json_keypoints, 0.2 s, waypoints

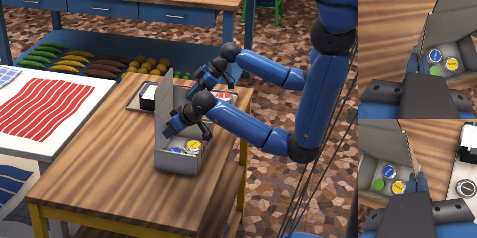R 560 -126 175, 60 27 -75, 41 -91 0, 6. L 560 130 176, 60 -26 -75, -40 -92 -1, 6. Base. Camera 64 1581 1184, 26 -81 -53, -96 -29 -1
{"right": {"points": [488.4, -157.8, 265.7, 555.1, -114.0, 175.1, 565.7, -137.9, 175.2]}, "left": {"points": [487.5, 160.9, 266.2, 554.9, 118.1, 175.6, 565.3, 142.1, 175.8]}, "base": [0.0, 0.0, 0.000]}

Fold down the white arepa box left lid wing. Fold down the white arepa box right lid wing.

{"right": {"points": [476.7, -136.6, 262.1, 552.0, -104.4, 173.6, 558.2, -127.3, 173.7]}, "left": {"points": [477.1, 140.1, 263.2, 552.0, 108.8, 174.1, 558.1, 131.7, 174.3]}, "base": [0.1, -0.1, 0.000]}
